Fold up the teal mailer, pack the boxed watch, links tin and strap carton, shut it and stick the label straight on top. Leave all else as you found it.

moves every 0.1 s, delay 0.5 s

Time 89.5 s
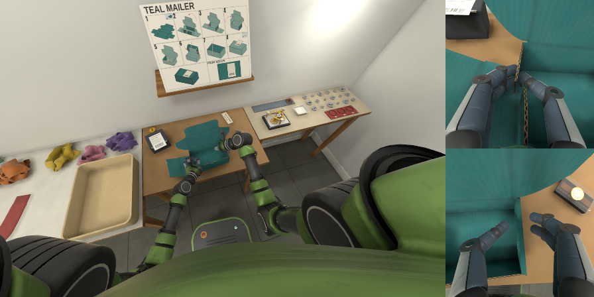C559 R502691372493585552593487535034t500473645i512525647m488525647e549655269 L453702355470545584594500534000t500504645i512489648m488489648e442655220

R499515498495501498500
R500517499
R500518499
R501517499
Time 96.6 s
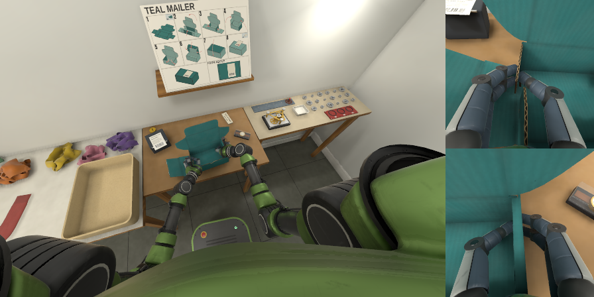C558 R500706382480567571592488537005t500484643i512506645m488505645e550656268 L453702356470545584594499534000t500504645i512489648m488489648e442655221

hold
Rt500504499i500497499m500498499
Rt500501500i500499500m500499500
Rt500499500i500501500m500501500
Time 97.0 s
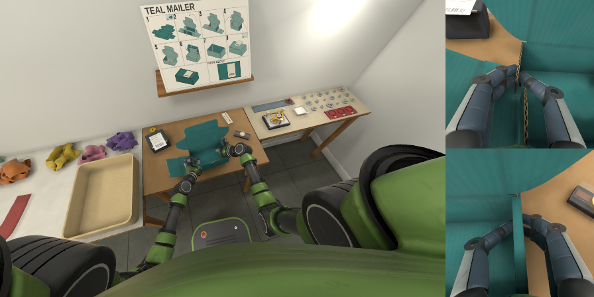C558 R500707383480568570592488537005t500483643i512506645m488505645e550656269 L453702356470545584594499534000t500504645i512489648m488489648e442655222

Rt500498500i500503500m500503500
Rt500497500i500504500m500504500
Rt500494500i500509500m500510501
R499519501t500488501i500515501m500516502
Rt500491501m500515501
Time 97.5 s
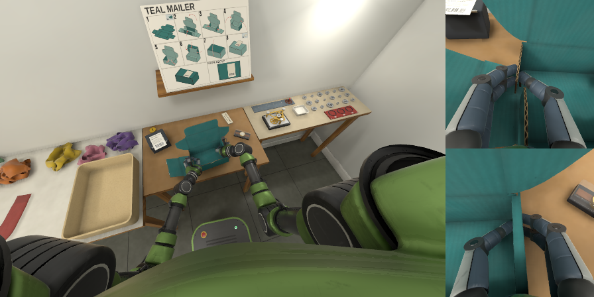C558 R501707383481569570592488537007t500482644i512507646m488505645e550656269 L453702356470545584594499534000t500504645i512489648m488489648e442655221

Rt500497501i500510501m500510501
Rt500503500
Rt500503501
Rm500502501
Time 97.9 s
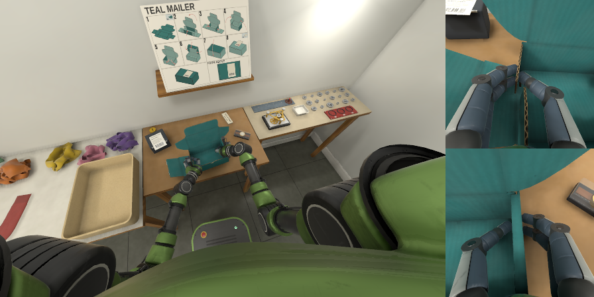C558 R501707383482570569592488537022t500475644i512515646m488514646e550656269 L453702356470545584594499534000t500504645i512489648m488489648e442655221

R499516501m500501500
R499509501m500501500
R499501501
R499492501
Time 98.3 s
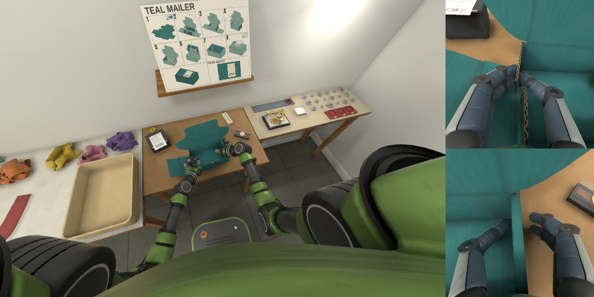C558 R501707383482570569592487537034t500473645i512525647m488524646e550656269 L453702356470545584594500534000t500504645i512489648m488489648e442655221

R499487501
R499489500
hold
hold
hold
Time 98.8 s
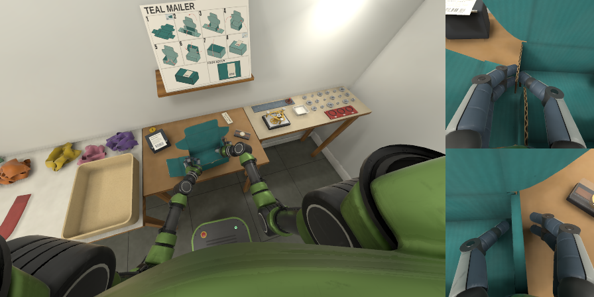C558 R501707382482570569592488537034t500474646i512525647m488525647e550656268 L453702355470545584594500534000t500504645i512489648m488489648e442655220

hold
R500501499496500502500t500503500i500497500m500497500 L501504501t500492496i500508497m500510496
R500501497492500504500t500506500i500495500m500495500 L501502501t500496498i500503498m500504498
R499501495489500506500i500494500m500495500 L501501501t500501500i500499500m500499500
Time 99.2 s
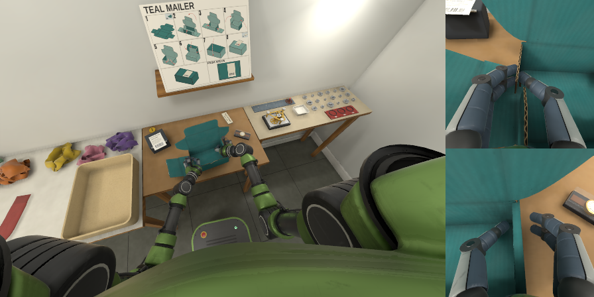C559 R500703381479566573592488537034t500474646i512525647m488525647e551656265 L453702355470545584594500534000t500504645i512489648m488489648e442655220

R499502495489500506500t500506500i500494500m500495500 L502497499t500502500i500498500m500498500
R499501496492500504500t500506500i500494500m500495500 L505483491t500503500i500497500m500497500
Rt500506500i500494500m500495500 L506467483500500500500t500504500i500496500m500497500
Rt500506500i500494500m500495500 L495457480496500497500t500513500i500492499m500492499
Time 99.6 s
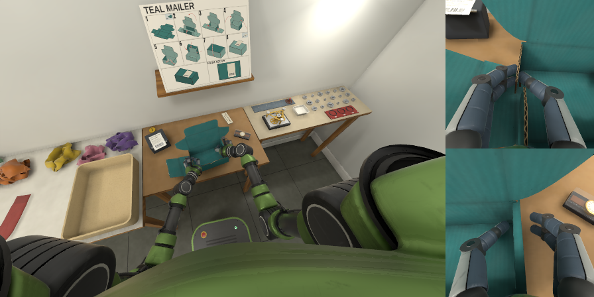C559 R500703381479566572592489537033t500474646i512524647m488525647e551656265 L453702355470545584594500534000t500504645i512489648m488489648e442655219

Rt500506500i500494500m500495500 L480458482491500494500t500520501i500485499m500486499
R500500498t500506500i500494500m500495500 L464466489487500491500t500522500i500484499m500485498
Ri500497500m500495500 L456474495485500489500i500489500m500489499
Rt500501499i500499499m500495500 L452481498484500488500t500508500i500495500
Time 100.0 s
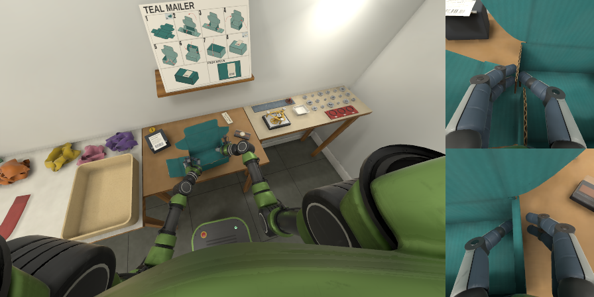C559 R500704379474572564593499538020t500481646i512518647m488519647e551656266 L453701354470545584594500534003t500506645i512487648m488486648e442654218

Rt500506497i500494497m500496498 L450485499483500488500
R500501499500502500500t500514493i500488495m500491496 L450490498483500488500
R500500499500504500500t500521489i500483493m500486493 L450494498483500488500
R500500499500506500500t500522489i500482493m500485493 L451500498483500488500
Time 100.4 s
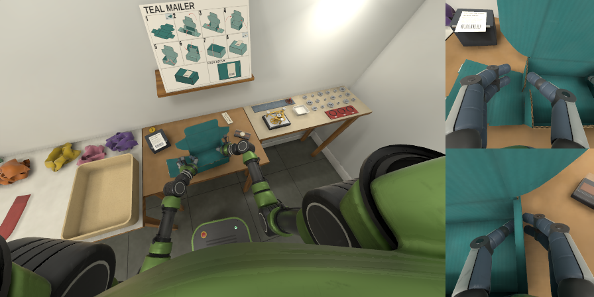C559 R500704379474573563593500538008t500487646i512512647m488513647e551656267 L449687348473553580594497533033t500524645i512474647m488475647e444653212

R500500499500507500500 L452506499483500488500
R499500499500508500500m500485493 L452513500483500488500
R499499499500509500500i500483492 L455521500484500488500
R499500499500508500500m500484492 L463529500486500489500
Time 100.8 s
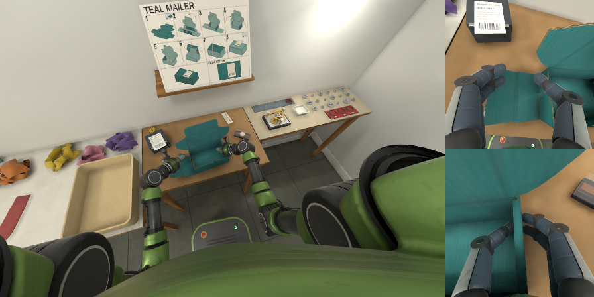C559 R500704379474573563593500537005t500489646i512511647m488511647e551656267 L432682347482571568593490534046t500532645i512469647m488469647e449655221

R500500499500507500500 L474535500489500492500
L486527500494500495500
L494514499497500498500
hold
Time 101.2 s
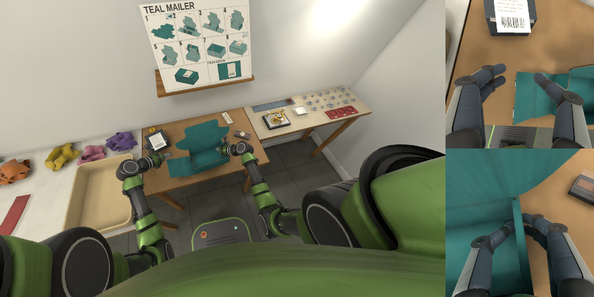C559 R500704379480573565595500530004t500490645i512510647m488511646e551656265 L416684347494585553592483537046t500532645i512469647m488469647e444656237

hold
hold
hold
hold
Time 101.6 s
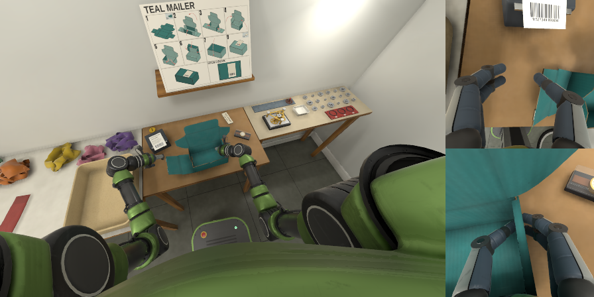C559 R500704379485573566598500522004t500490645i512510647m488511646e551656263 L406695347505591541589478539046t500532645i512469647m488469647e437655247

hold
R501499499
hold
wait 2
L507500483500495500500
